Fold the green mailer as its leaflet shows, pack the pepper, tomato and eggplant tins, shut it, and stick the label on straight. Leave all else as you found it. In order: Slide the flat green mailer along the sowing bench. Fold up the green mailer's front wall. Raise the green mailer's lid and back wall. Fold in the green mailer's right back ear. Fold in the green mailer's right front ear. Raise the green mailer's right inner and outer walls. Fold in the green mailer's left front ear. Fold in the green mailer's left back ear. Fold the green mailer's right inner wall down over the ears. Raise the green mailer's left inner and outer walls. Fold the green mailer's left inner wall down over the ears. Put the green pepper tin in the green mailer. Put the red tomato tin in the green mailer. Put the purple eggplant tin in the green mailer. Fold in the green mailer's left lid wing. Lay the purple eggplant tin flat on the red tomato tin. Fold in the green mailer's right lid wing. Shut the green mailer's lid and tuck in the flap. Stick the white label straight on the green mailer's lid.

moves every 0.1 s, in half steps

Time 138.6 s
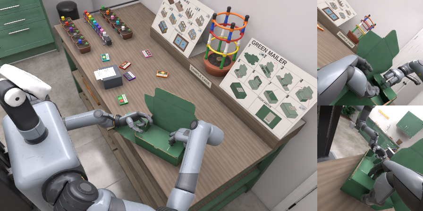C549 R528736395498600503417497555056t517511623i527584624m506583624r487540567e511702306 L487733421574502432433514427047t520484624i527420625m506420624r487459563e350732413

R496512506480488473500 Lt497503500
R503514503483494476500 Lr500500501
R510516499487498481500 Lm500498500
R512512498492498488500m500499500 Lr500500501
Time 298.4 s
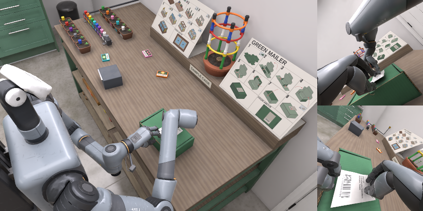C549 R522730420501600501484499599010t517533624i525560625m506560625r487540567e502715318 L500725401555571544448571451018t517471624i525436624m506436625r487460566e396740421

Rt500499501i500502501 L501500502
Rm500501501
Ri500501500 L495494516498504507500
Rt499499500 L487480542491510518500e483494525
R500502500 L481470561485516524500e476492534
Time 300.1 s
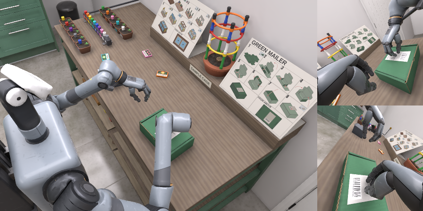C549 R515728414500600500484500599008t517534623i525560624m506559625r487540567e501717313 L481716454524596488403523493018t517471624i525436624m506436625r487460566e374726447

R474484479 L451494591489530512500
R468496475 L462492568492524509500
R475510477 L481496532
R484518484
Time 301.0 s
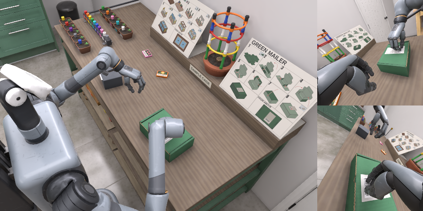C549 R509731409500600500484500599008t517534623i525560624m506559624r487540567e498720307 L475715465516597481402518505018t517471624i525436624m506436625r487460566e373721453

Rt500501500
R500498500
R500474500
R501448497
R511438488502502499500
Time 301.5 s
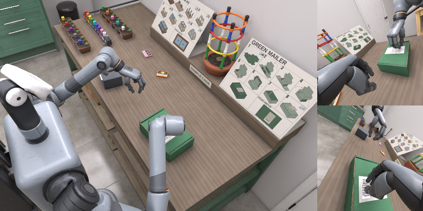C549 R509725409500600500484500599008t517535623i525560624m506559624r487540567e499719308 L475715465516597481402518505018t517471624i525436624m506436625r487460566e373721453

R521442476504506501500e509490495
R535458461509510501500e498502475
R548476448511512501500
R552486440511514501500
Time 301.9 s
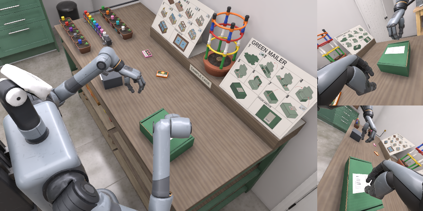C549 R516716401501600506491494599008t517535623i525560624m506559624r487540567e500718303 L475715465516597481402518505018t517471624i525436624m506436625r487460566e373721453

R553486440511516501500
R553488440511516501500
R553488440511516501500
R552488442513516500500
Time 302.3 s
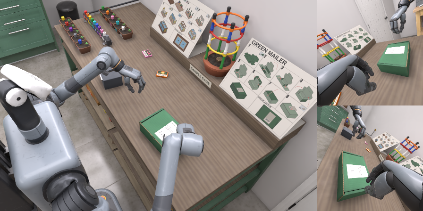C549 R527713389501599514502485599008t517535623i525560624m506559624r487540567e496720292 L475715465516597481402518505018t517471624i525436624m506436625r487460566e373721453

R554488442512516498500
R553488440510514499500e478508472
R548490443511514501500
R529494467
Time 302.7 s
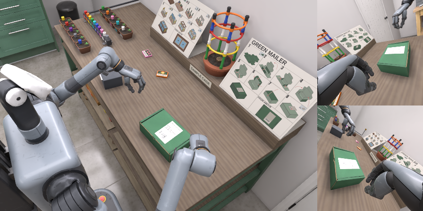C549 R539710376504597523513476596008t517535623i525560624m506559624r487540567e491721285 L475715465516597481402518505018t517471624i525436624m506436625r487460566e373721453

R509498489
R502500499
hold
hold
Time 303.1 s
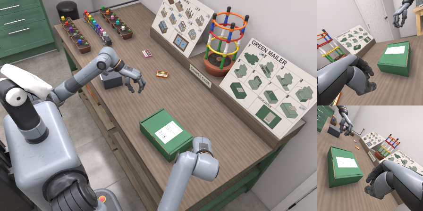C549 R540710375504597524514476596008t517535623i525560624m506559624r487540567e491721285 L475715465516597481402518505018t517471624i525436624m506436625r487460566e373721453

hold
R500488500t500493500i501506500m500507500 L500486500t500505500i501494500m500495500
R498478501t500488500i501511500m500512500 L500478500t500510500i501489500m500489500
R498482501t500483500i501516500m500516500 L500482500t500515500i501485501m500485500
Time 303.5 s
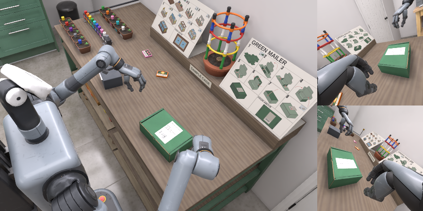C549 R540707375504597524514476596025t517527623i525568624m506568624r487540567e492720285 L475712465516597481402518505033t517478624i526428625m506428625r487460566e373720454

R500494500t500482500i502517500m500517500 Lt500517499i502483500m500483499
Rt500482500i502517500m500517500 Lt500518500i502483500m500483500
Rt500482500i502517500m500517500 Lt500516500i501485500m500485500
Rt500486500i501513500m500513500 Li501491500
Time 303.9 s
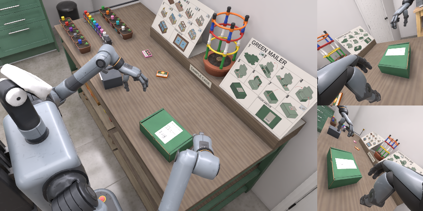C549 R540707375504597524514476596069t517504624i528590625m506590625r487540567e492720285 L475712465516597481402518505075t516499624i528407625m506408625r487460566e374720454

hold
hold
hold
hold
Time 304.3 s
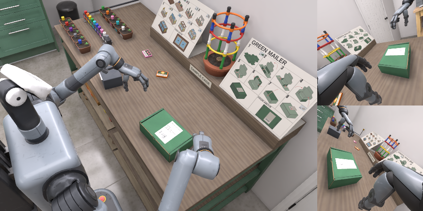C549 R540707375504597524514476596080t517498624i528594624m506595625r487540567e492720285 L475712465516597481402518505080t516502624i528405625m506405625r487460566e374720454

hold
hold
hold
hold
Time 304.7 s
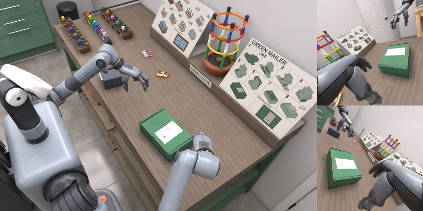C549 R540707375504597524514476596080t517498624i528594624m506595625r487540567e492720285 L475712465516597481402518505080t516502624i528405625m506405625r487460566e374720454

done
